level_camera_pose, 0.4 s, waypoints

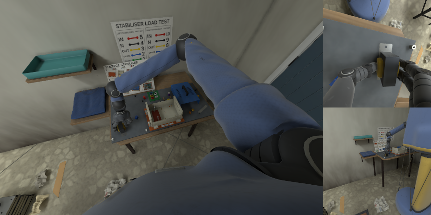R -286 754 392, -12 99 -6, -90 -13 -42, 50, tips 0 -10 175, 15 63 180, -15 63 180. Base. Head -17 53. Camera 1581, 0 80 60, 100 0 0
R428689348488599494410487458050t500500500i500500500m500500500 B500500500 E500500

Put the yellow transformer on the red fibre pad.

R429683348489599494410487458035t500521489i500483501m500484501
